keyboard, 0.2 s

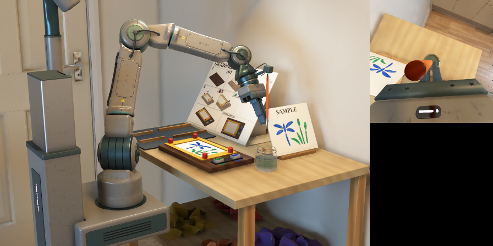R 252 468 1804, 34 87 -35, -56 -12 -82, 6. Base. Camera 631, 0 25 97, 100 1 0

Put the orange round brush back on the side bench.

> a4 r3 w11 k6 q13 j8 x6
